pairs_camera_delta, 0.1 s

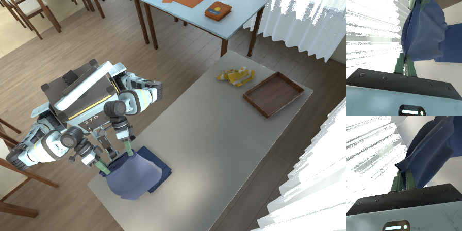R -293 243 945, 59 74 32, -22 -23 95, 10. L -192 163 946, 25 93 29, -21 -24 95, 6. Base. Camera 1404, -11 -53 -84

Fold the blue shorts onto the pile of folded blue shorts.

R: position x=-1 y=-1 z=+1 rotation rx=+0.0 ry=-0.1 rz=+0.0 grip=-3 | L: position x=-1 y=+0 z=+1 rotation rx=+0.1 ry=+0.1 rz=+0.0 grip=-1 | base forward=+0 left=+0 turn_left=+0.0
